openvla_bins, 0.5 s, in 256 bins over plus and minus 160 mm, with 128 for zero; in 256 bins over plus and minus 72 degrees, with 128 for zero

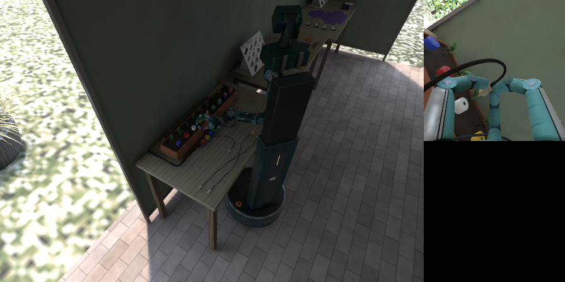R -106 -148 1684, -99 -16 -2, 15 -97 20, 7, tips 0 -20 138, 6 3 134, -8 4 135. Base. Camera 2154, -1 -68 -73

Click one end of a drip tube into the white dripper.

105 130 164 100 145 141 21 128 128 130 126 128 126 130 128 126 128 128 128
